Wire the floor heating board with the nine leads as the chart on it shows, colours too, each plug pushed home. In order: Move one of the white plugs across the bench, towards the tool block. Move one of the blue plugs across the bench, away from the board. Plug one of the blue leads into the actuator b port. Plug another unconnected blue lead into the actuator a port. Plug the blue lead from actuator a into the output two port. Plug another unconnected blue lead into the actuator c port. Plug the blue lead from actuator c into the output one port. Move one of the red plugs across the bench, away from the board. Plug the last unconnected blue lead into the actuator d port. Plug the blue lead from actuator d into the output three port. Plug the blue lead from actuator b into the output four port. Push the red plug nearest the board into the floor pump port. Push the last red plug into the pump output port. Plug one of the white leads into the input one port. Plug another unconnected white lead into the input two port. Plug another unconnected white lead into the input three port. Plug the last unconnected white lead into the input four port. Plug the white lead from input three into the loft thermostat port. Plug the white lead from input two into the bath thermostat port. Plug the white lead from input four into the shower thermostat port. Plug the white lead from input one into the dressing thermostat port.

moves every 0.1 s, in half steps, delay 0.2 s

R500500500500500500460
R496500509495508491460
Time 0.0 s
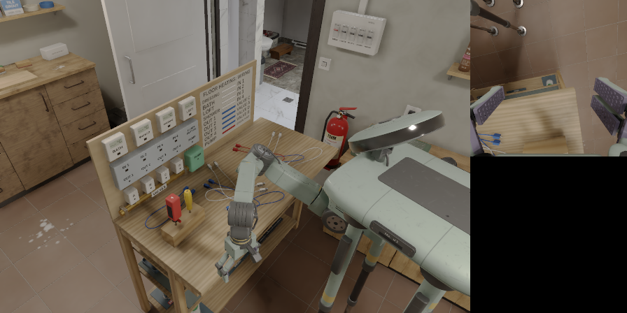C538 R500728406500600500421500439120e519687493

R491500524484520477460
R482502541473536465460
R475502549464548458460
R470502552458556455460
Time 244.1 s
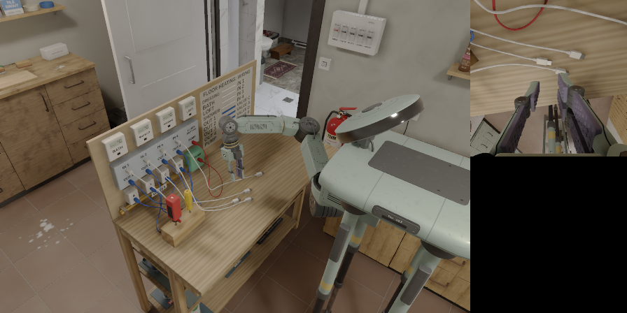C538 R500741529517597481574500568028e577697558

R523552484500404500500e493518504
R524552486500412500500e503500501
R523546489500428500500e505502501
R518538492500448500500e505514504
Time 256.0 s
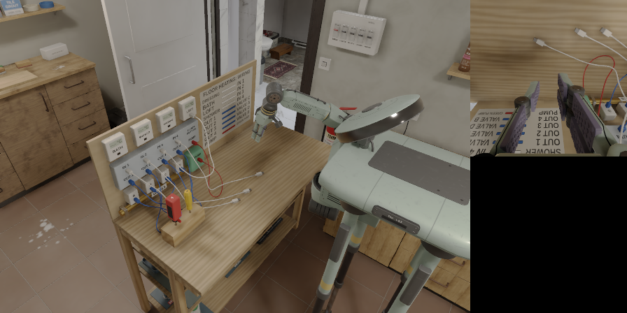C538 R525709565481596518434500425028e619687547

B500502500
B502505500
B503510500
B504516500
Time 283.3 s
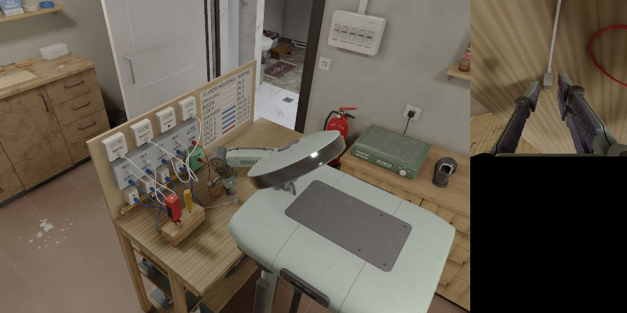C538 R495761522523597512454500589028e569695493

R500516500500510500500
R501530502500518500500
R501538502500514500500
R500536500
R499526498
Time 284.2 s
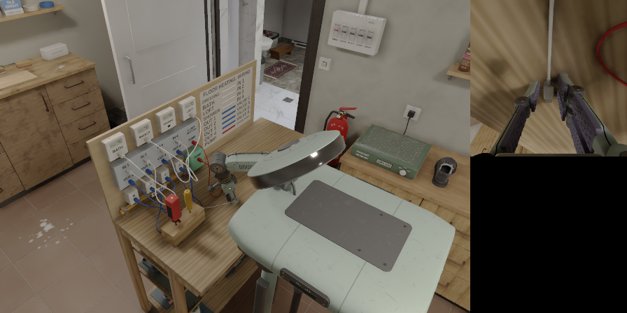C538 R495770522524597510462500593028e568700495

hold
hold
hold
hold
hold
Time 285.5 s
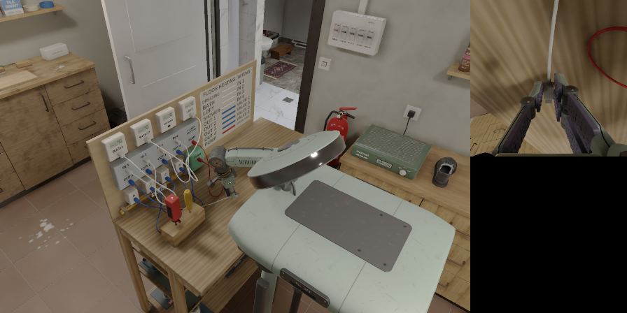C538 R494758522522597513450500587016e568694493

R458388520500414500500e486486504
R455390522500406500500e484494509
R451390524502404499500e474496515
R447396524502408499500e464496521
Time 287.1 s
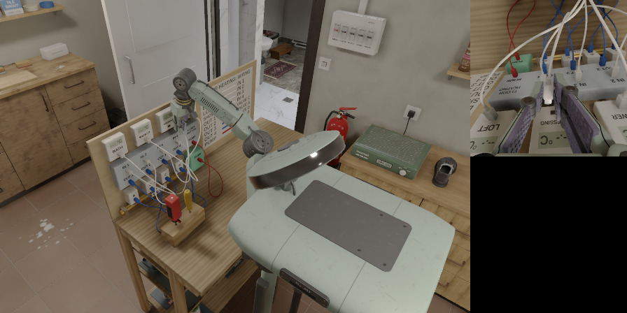C538 R439687546483597518425499434015e517678502

hold
hold
hold
R498500501
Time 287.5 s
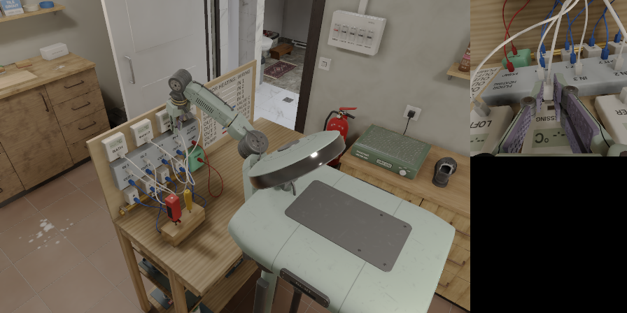C538 R436688548483597519425500434015e514678503

hold
hold
hold
hold
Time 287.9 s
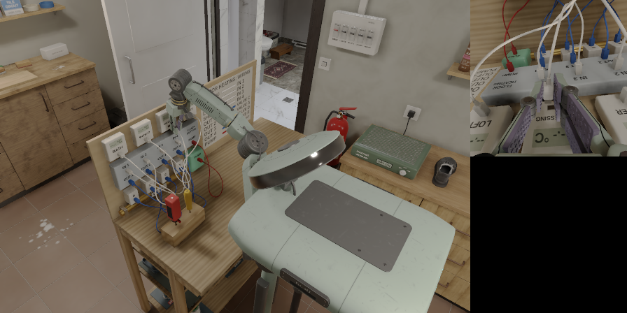C538 R435688548483597519425500434015e514678503

hold
hold
hold
hold
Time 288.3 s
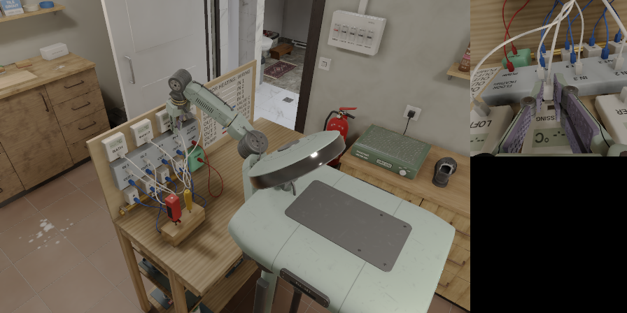C538 R435688548483597519425500434015e514678503

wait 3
R498498504495500499500
R494498506488498500500
R492498507486496499500
R492500507487496498500
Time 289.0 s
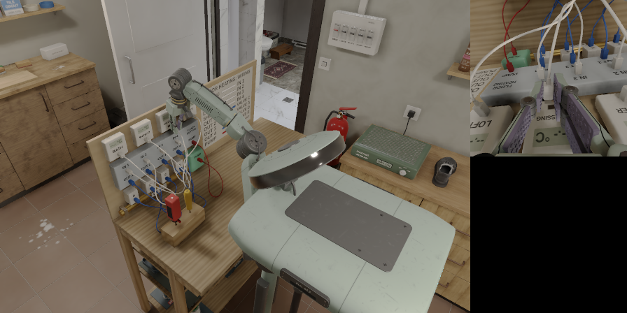C538 R435688549483597516425498434015e512678502

R491498505493496500500
R491500505
R494500506500500500500
R494500506
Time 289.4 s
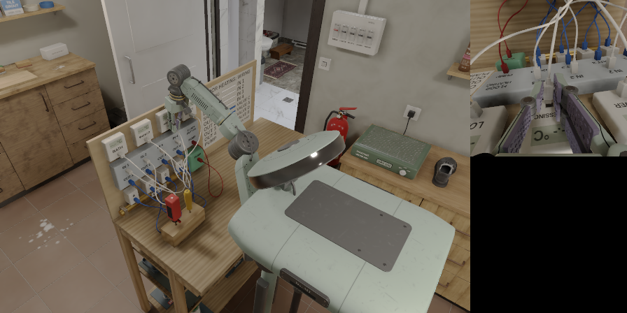C538 R433687550483598508427493432015e505678502

R495500503
R497500499
R498500497
R497500499
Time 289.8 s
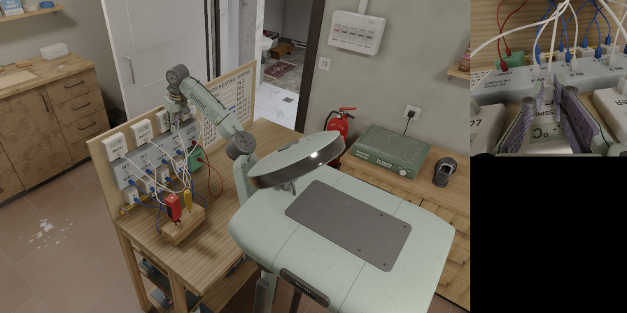C538 R432688551483598508427493432015e502678501

R499500503500492500500
R502500508500482500500
R502500511500480500500
R497500511500484500500
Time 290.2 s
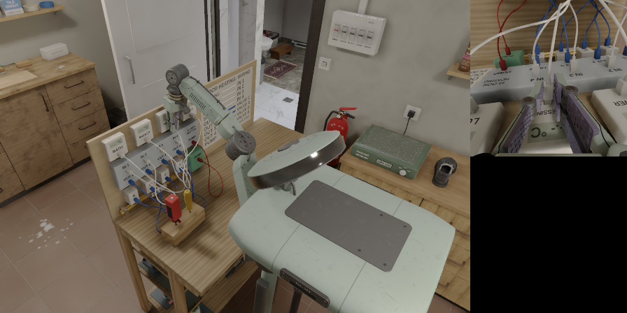C538 R432687551483598508430493429015e502678501

R494502510500490500500
R490502511
R489502509
R488504507
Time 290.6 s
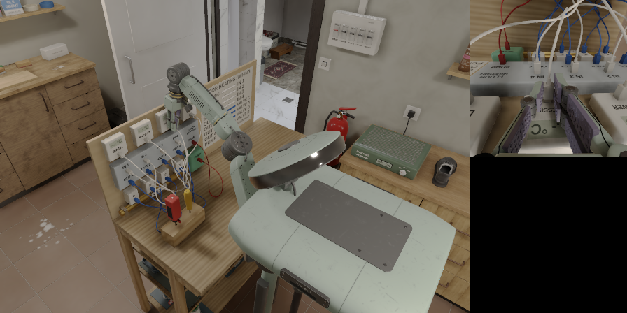C538 R432687553482598504438492422015e498678500

R486504508
R485504511
hold
R497502502
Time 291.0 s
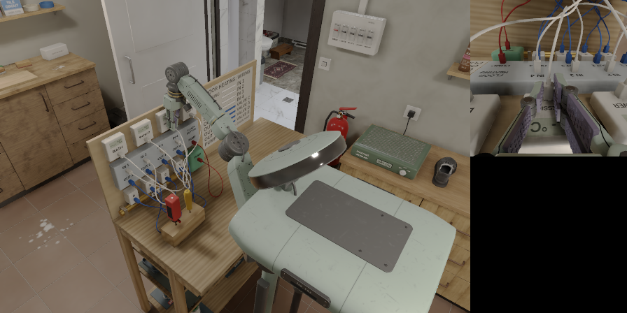C538 R431687554483598504438493422015e495678499

R499502503
R503502501
hold
R502500499
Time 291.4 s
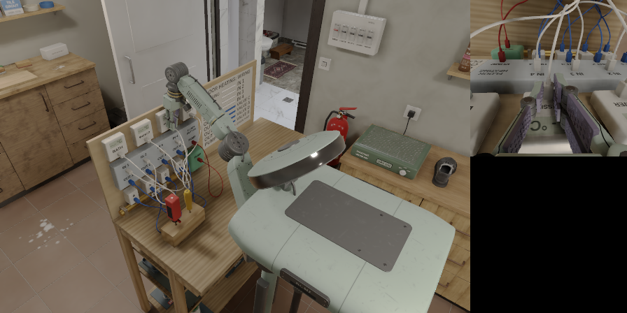C538 R431687554482598505438493422015e495678499

hold
hold
R501500502
R501500502500500500512
hold
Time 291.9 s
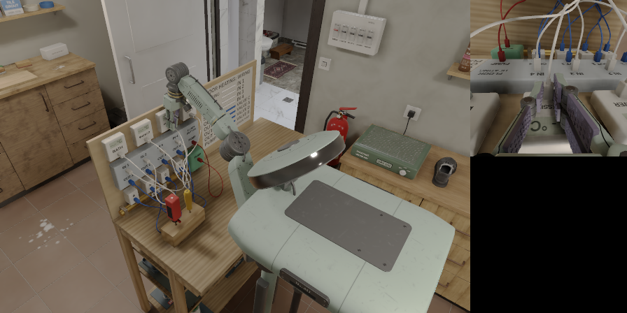C538 R431687554482598505438493422015e497678500

hold
R498500501
hold
hold
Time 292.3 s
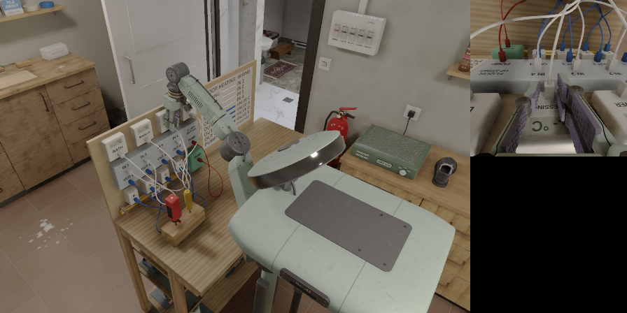C538 R431687554482598505438493422027e496678500

R501498497
R507482489502502499500
R517468474502504499500
R531472454500512500500e565486504
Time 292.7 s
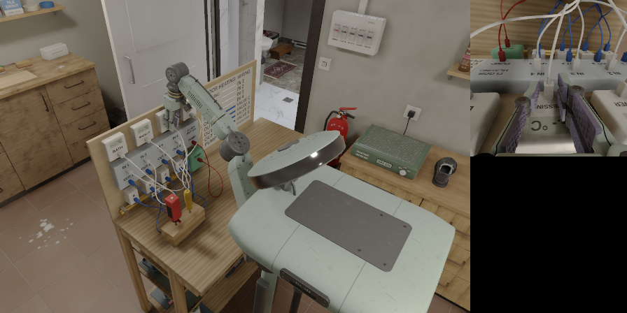C538 R431686553482598506438493422027e497678500

R543488438501520502500e598494513
R558492429503528501540e611496507
R577488430503534501540e609494497
R589490427503536501540e613494487
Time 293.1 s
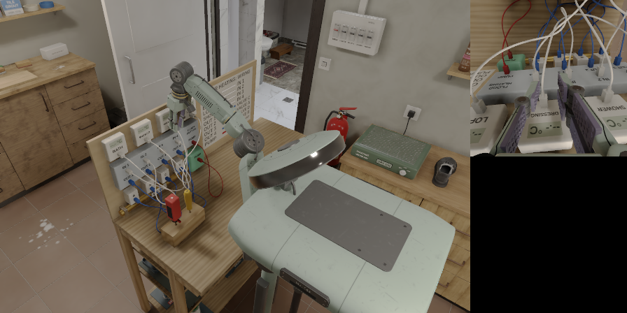C538 R440682541483598511427495431028e516676501

R589504423502528499540e607500481
R586520417502518499540e597518487
R581526416502508499540e588532493
R568524426499502498540e571528491
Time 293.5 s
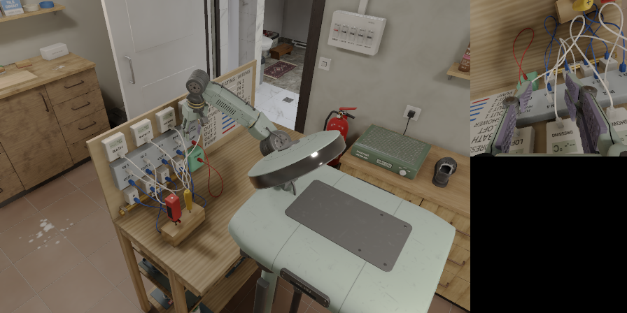C538 R457682526485597518415497447055e534675499

R555522440499500498540e556520488
R537516460497500499540
R515508482496500498534
hold
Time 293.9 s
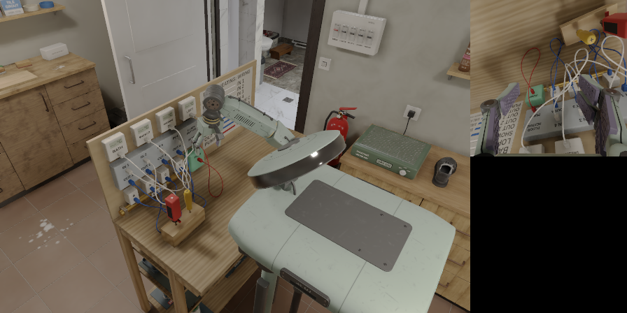C538 R471687512486597521414498449090e552681496

hold
hold
hold
R500500500
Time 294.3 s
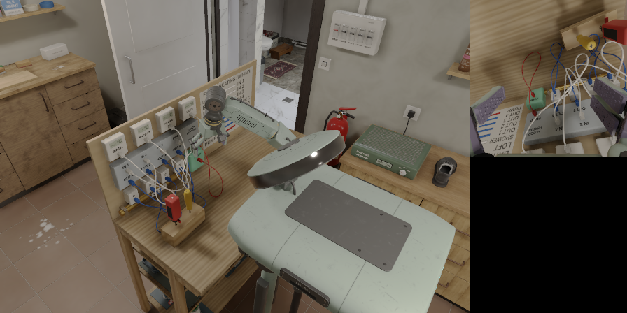C538 R472687510487597519414498449120e553682496

hold
hold
hold
hold
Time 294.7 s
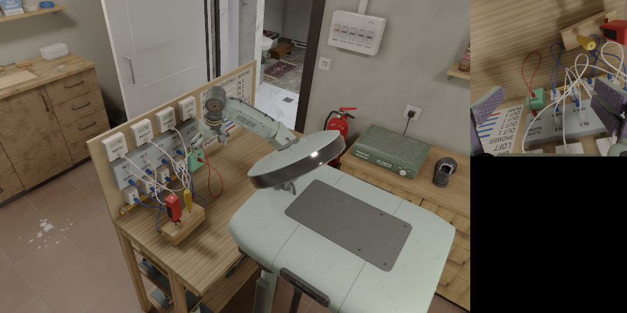C538 R472687510487597519414498449120e553682496

hold
hold
hold
hold
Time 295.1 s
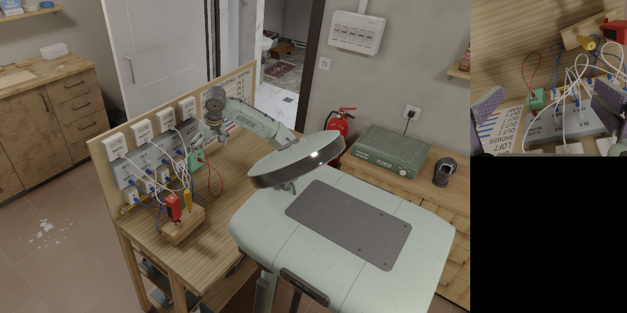C538 R472687510487597519414498449120e553682496

done
